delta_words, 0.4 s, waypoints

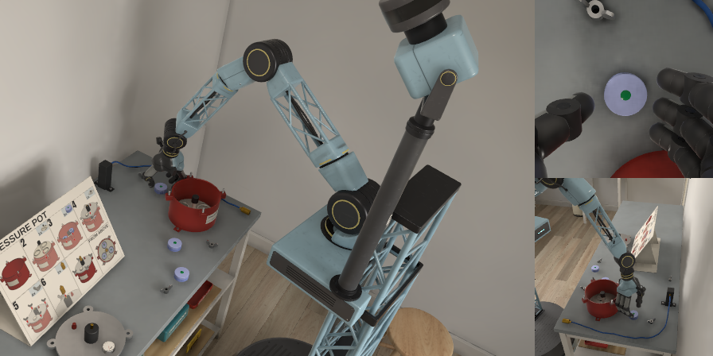R -110 1300 1663, -10 97 24, 87 -4 50, 56, tips 0 -40 176, 30 38 178, 0 38 178, -30 38 178. Camera 1355, 13 58 80, 97 -23 0

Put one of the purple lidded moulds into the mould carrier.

R right 1 down 27 away 1 open 1t500499500i500500500m500500500r500500500
